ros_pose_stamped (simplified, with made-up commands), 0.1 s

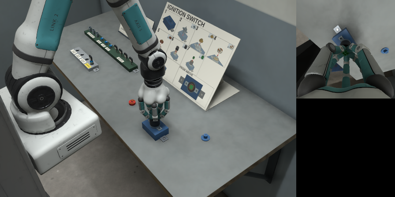R 404 -60 83, 0 3 -100, -12 -99 -3, 9, tips 0 -13 145, 12 -3 145, 6 11 144, -4 11 145, -11 -2 145. Base. Camera -159 -693 891, 49 58 -65, 72 -69 -6
pose: {position: {x: 0.4044, y: -0.0601, z: 0.0829}, orientation: {x: -0.998, y: 0.063, z: 0.000, w: 0.016}}
gripper: {position: 0.0088}
thumb: {thumb_x: 0.0000, thumb_y: -0.0128, thumb_z: 0.1453}
index: {index_x: 0.0123, index_y: -0.0026, index_z: 0.1446}
middle: {middle_x: 0.0061, middle_y: 0.0111, middle_z: 0.1444}
ring: {ring_x: -0.0044, ring_y: 0.0110, ring_z: 0.1451}
little: {little_x: -0.0115, little_y: -0.0018, little_z: 0.1451}
base: {forward: 0.0000, left: 0.0000, turn_left: 0.000}

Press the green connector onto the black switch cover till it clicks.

pose: {position: {x: 0.4025, y: -0.0597, z: 0.0750}, orientation: {x: -0.998, y: 0.062, z: 0.003, w: 0.015}}
gripper: {position: 0.0439}
thumb: {thumb_x: 0.0000, thumb_y: 0.0233, thumb_z: 0.1125}
index: {index_x: -0.0317, index_y: 0.0099, index_z: 0.0949}
middle: {middle_x: -0.0188, middle_y: -0.0263, middle_z: 0.0965}
ring: {ring_x: 0.0203, ring_y: -0.0277, ring_z: 0.0935}
little: {little_x: 0.0335, little_y: 0.0093, little_z: 0.0941}
